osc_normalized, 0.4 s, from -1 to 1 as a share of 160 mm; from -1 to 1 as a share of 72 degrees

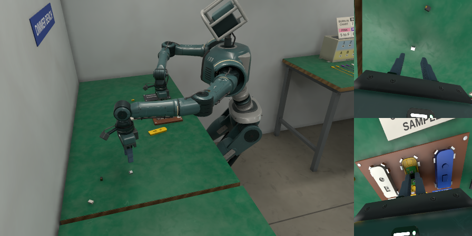R 394 55 832, 1 -1 -100, 28 -96 1, 12. L 482 576 892, 1 -1 -100, 44 -90 1, 43. Base. Camera 247 1426 1560, 4 -86 -50, -100 -3 -2

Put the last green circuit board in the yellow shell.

[0.001, 0.000, 0.011, 0.000, 0.000, 0.000, 0.51, 0.000, 0.000, 0.000, 0.000, 0.000, 0.000, 0.22, 0.000, 0.000, 0.000]
